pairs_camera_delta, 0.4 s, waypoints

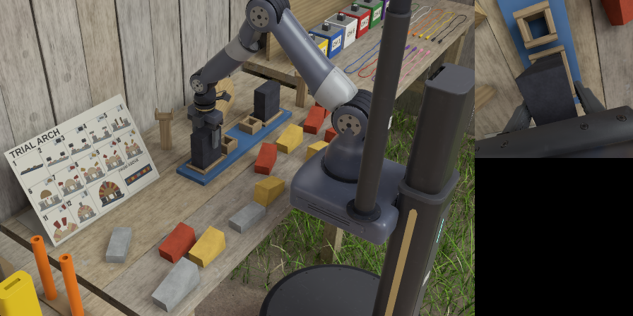R -103 -59 1922, -1 80 60, 81 36 -47, 66. Base. Camera 1197, 1 -81 -59

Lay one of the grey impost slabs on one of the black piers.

position x=+1 y=-13 z=-10 rotation rx=+0.0 ry=+0.0 rz=-0.1 | base forward=+0 left=+0 turn_left=+0.0
